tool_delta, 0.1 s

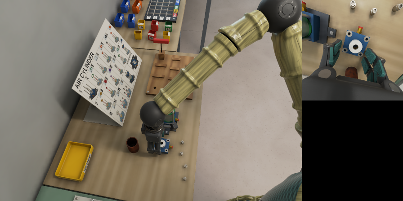R -36 881 389, 0 100 0, -19 0 -98, 68. Base. Camera 921, -5 83 56, 100 7 0

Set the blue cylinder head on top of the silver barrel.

R500501512500500500500 B500500500
